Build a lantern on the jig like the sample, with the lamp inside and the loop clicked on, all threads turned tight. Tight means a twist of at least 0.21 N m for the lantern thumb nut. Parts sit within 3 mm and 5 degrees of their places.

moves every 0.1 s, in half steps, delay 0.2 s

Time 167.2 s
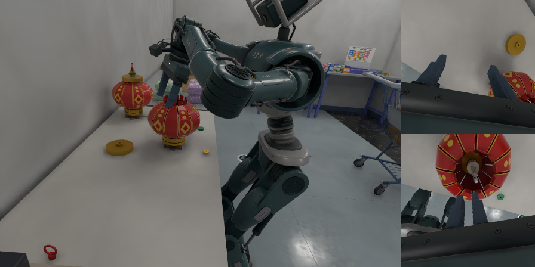C525 R483557520500600499452501588014e512517590 L476556435470595501458486590076e516527368

hold
hold
hold
hold
hold
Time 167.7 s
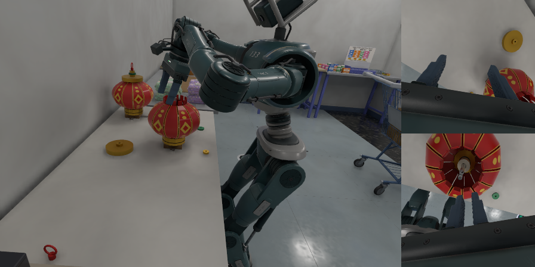C525 R483557524500600500452501588014e511517593 L476556440470595501458486590076e516527371

hold
hold
L487514514499510503476
L473532529498522508500
L456554548495536512500
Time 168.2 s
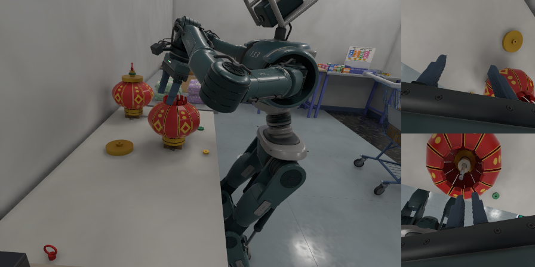C525 R483557524500600500452501588014e511517593 L475558442468595502463485592069e515527371

L445566561495546516500
L440572568495550519500
L441570566495546519500
L452556553494536515500
L465542540497526511500
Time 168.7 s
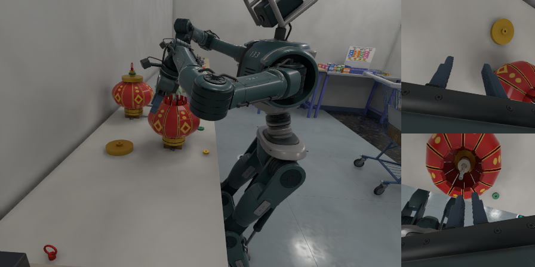C525 R483557524500600500452501588014e511517593 L462574456459590511499487599052e508536379

L466540537497524511500
L458548544495526512500e482516529
L447562557494528515500
L442568565494530515500
L450562558495524512500
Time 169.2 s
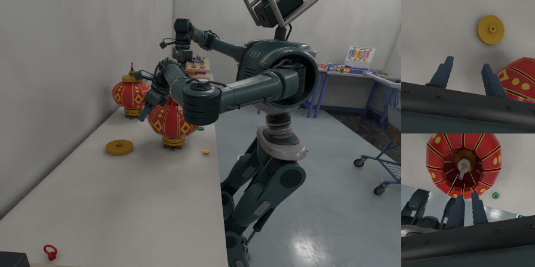C525 R483557524500600500452501588014e511518593 L449588469452586519527494596052e503542387

L459550546498516508500
L466544537499512507500
L464542538498510505500
L454556549497510506500
L445568561497510506500
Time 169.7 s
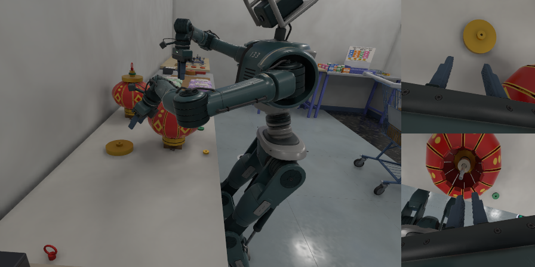C525 R483557524500600500452501588014e511518593 L440600480450583523540498592052e499549398

L448568559
L455558551499504503500e490518572
L464546538501502502500e495514560
L471536530
L474538524
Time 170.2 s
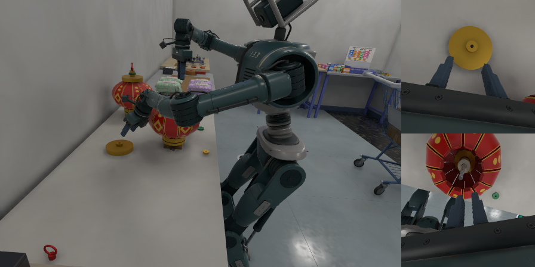C525 R483557524500600500452501588014e511517593 L428616493448582525545501589052e496556417

L474538519
L483524510
hold
hold
hold
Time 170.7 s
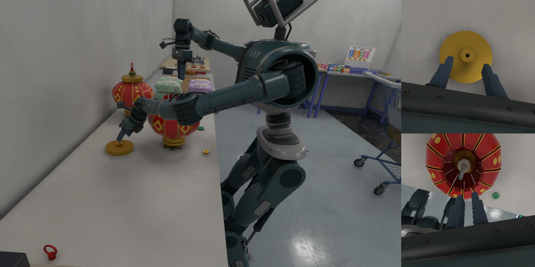C525 R483557525500600500452501588014e511517593 L423623497448582525545501589052e496559426

L490516506
L480530509
L478536510
L478530510
L481530511
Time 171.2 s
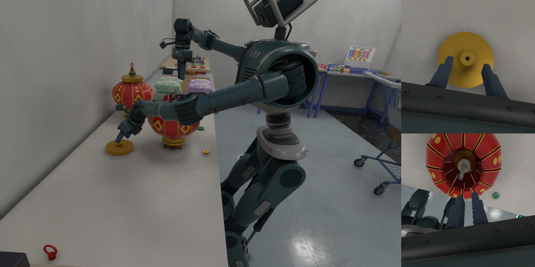C525 R483557525500600500452501588014e511517593 L419628499448582525545501589052e497561432

L483528510
L489518504
hold
hold
L500500500500498500464
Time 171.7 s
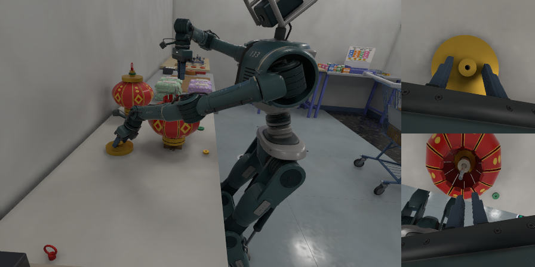C525 R483557525500600500452501588014e511517593 L416633500448582525545501589052e499563441

hold
hold
hold
hold
hold
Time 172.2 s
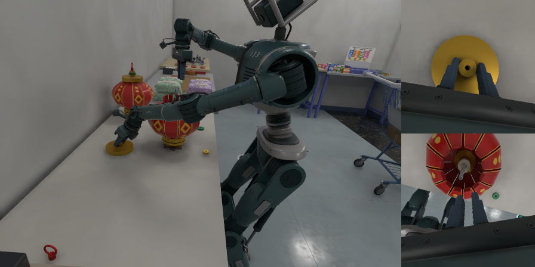C525 R483557524500600500452501588014e511517593 L416633500448582525544501590030e499563441

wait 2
R505514518500514500540 L500476500
R513532539500532500540 L501450502500502500500
R524552562500552500540 L505428502500504500500
R528564574500564500535 L511422503499508498500e480462456
R526558566500560500500 L515432503499510498500e483464461
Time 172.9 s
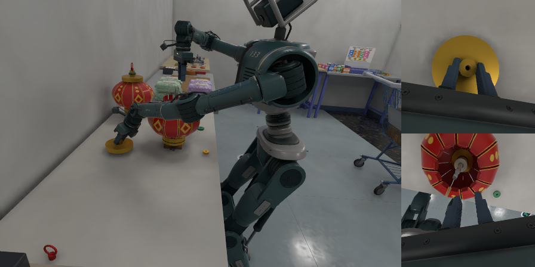C525 R485563532500600499472501596037e517521600 L416624501448582525545501589029e497560436

R520548553500550500500 L518442504499514498500
R518544547500548500500 L526432506496520497500
R520550551502550499500 L535412510496526497500
R524564562502562499500 L544398512498532497500
R526574570500570500500 L545402511497534495500e490450466
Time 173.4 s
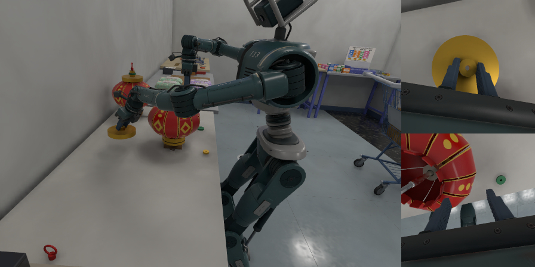C525 R491577547500600499521501598063e532527611 L422605502454583531558502581029e493550425

R522566559500562500500 L535422510498528497500
R517554546501550502500 L530440508499524498500
R514552538501544502500 L532442507499524498500
R521560541500546500500 L539428508499530498500
R535578549500554500500 L548418512499536498500
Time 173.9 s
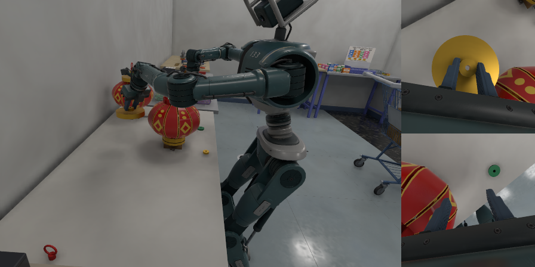C525 R496593561499600500567501574063e547532617 L432586504465585539576502565029e492541419

R546592552500560500500 L551418513502538499500
R550590543500554500500 L544434512502532499500
R546578534500542500500 L537448509502528499500e501480493
R538562522500530500500 L545446511504534500500e501480490
R528550517502520499500 L558436513505544502500e501480490
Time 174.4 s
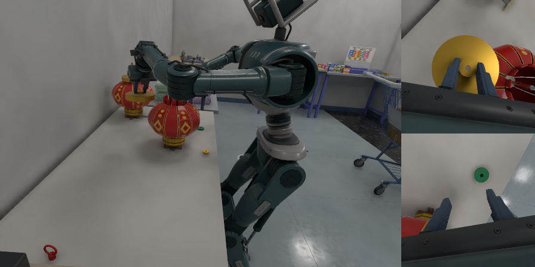C525 R505613572500600499592501539063e561534620 L442569507477585548591501542029e492535416

R518548511502514499500 L561444514506544503500
R512548505500508500500 L550460511506536503500
R505532502 L529478507504522500500
hold
hold
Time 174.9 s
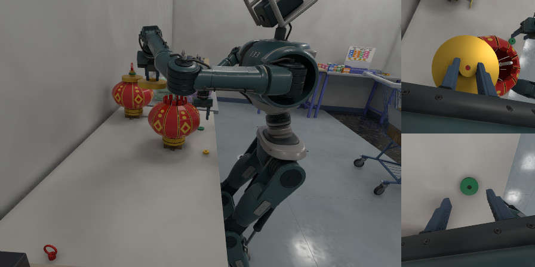C525 R511627576500600500597500525063e561535619 L456556510493582557600502509029e492532414

hold
R500518500501502502500 L519500510
R500536500 L540502521
R502542499 L565502534
R500536500 L579502543
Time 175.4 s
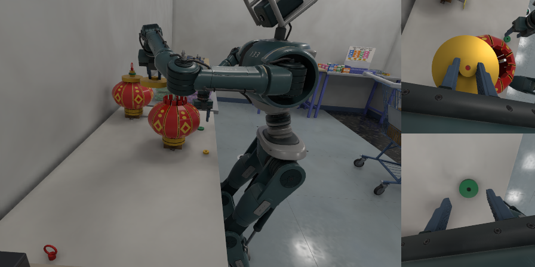C525 R511630576499600500597501524063e559536619 L459555511495582557600501508029e492532415

R500536500 L582506543e499494514
R501534502500500500464 L570512539
R500522500 L543528524
R500508500 L521542509
L505542502500500500500
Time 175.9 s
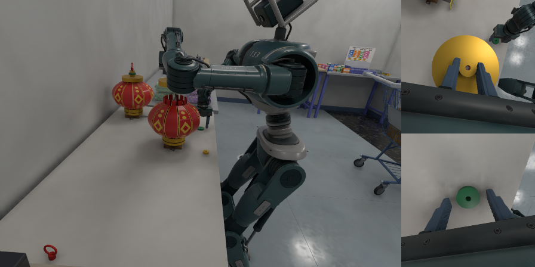C525 R511639576499600500597501524058e555540618 L477557521495582557600501508029e491532418

L500530500
L500516500
hold
hold
L498512501
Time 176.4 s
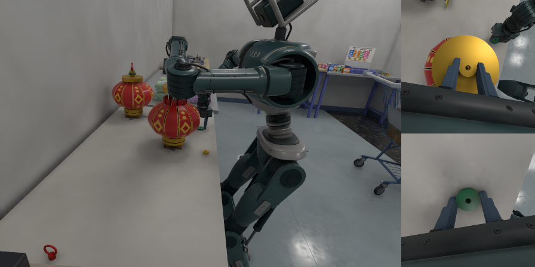C525 R511640576499600500597501524041e555540618 L479563522494581558600502508029e491536417

L497508502
L497508499
hold
L499500498
hold
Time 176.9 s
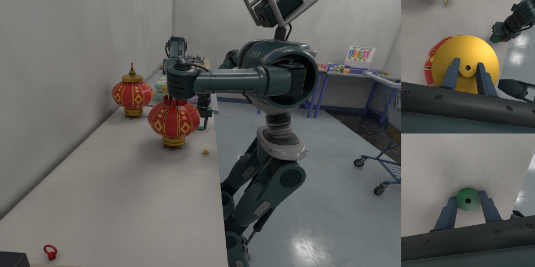C525 R511640576499600500597501524041e555540618 L478565522495582557600501508029e491536418

hold
hold
L500516500
L501534502
L501544502
L500540500
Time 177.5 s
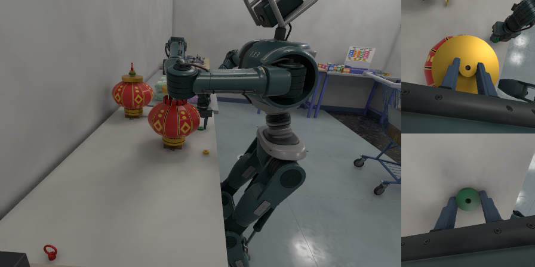C525 R511640576499600500597501524041e555540618 L478568522495582557600501508029e492538417

L500536500
L500528500
L500518500
hold
hold
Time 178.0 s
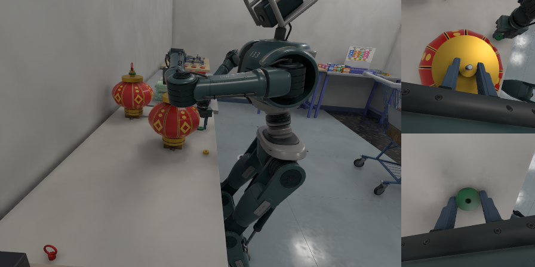C525 R511640576499600500597501524041e555540618 L478576522495582557600501508029e492542417

L500502500500500500519
hold
hold
hold
R500486500 L501490493
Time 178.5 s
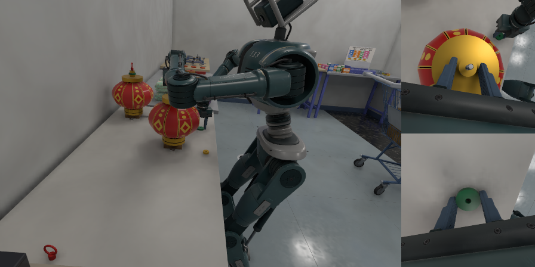C525 R511640576499600500597501524041e555540618 L478576522495582557600501508048e492542417

R500462500 L502472478e501478477
R495438496 L504464463
R490424490 L512474452
R484426484 L516492443497502499500
R480438481 L520508438
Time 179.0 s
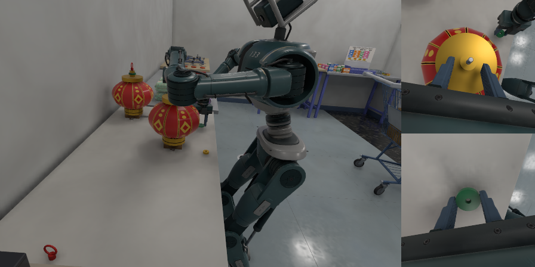C525 R510628575499600500597501524041e559536619 L480570515495582557600501508048e493539410

R473436472 L528526427496502500500
R463418459 L540544411493502499500
R459402447e453490494 L553562406490504499503
R462396441e442484491 L563578416490506499500
R467408445e443484488 L567586444488506500500
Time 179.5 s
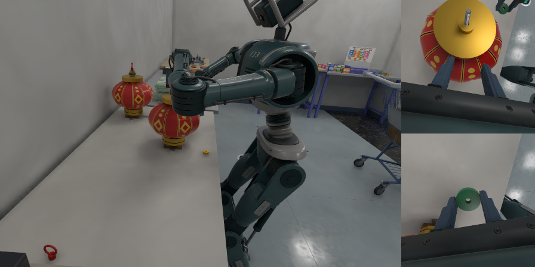C525 R504611567499600500597501524041e554535619 L487577497496584554600501506049e501543392

R478434457e452488488 L567590476486506499500
R482444460 L557578500488506500500
R483442457 L541560511491504500500
R476430445 L536552519493502499500
R467418434 L540562526490504499500
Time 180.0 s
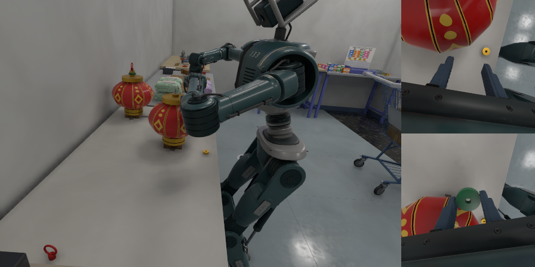C525 R497590555499600500597501524041e541531615 L503598488499589546600501501051e505552388

R465420435 L550576532488506500500
R470436446 L555584536488506500500
R474448455 L551574533490504499500e494542559
R471450452 L536554523493502499500
R462444441e444464449 L521542518496502500500
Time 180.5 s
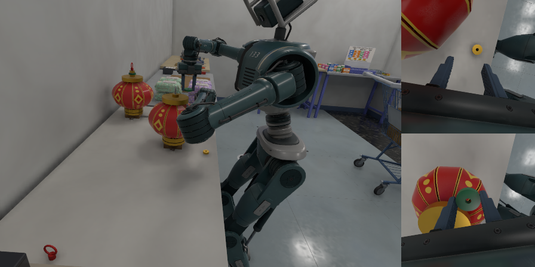C525 R490571539499600500597501524041e523524605 L515616496501593537600500496051e502563402

R456442431 L512542516
R460452433 L505534513
R468470447 L502518508
R478496464
R486522480
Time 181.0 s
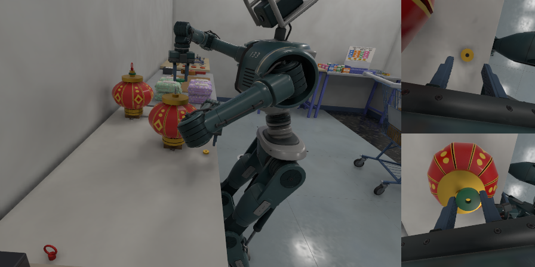C525 R480558523499600500597500524041e510516590 L520626500502594535600500495051e503568408

R494532490
R498520497
hold
hold
R498506501 L498518505
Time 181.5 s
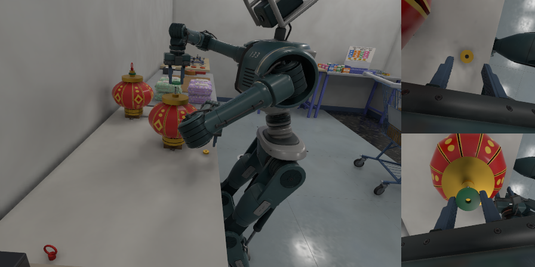C525 R478562519499600500597501524041e507518588 L520627500502594535600500495051e503568408

R499512503 L497534511498500501500
R499514503 L498540513
R500514500 L501536513
R500516500 L500534512
R500518500 L501532511
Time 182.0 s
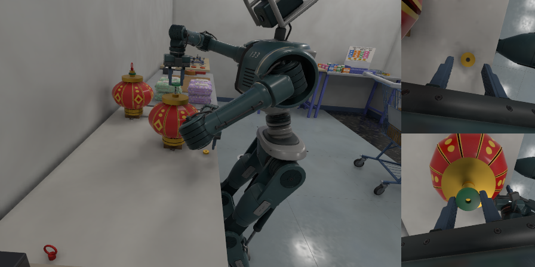C525 R478564520499600500597501524041e507519589 L519634503501594534600500495051e505572410

R500512500 L500520509
hold
hold
L499500498500500500464
hold
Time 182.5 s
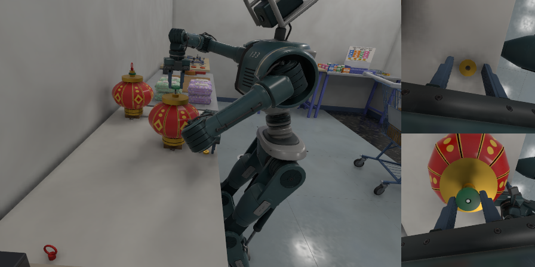C525 R478567519499600500597501524041e507520589 L520638504501594534600501495051e506574412

L500500500
hold
hold
hold
hold
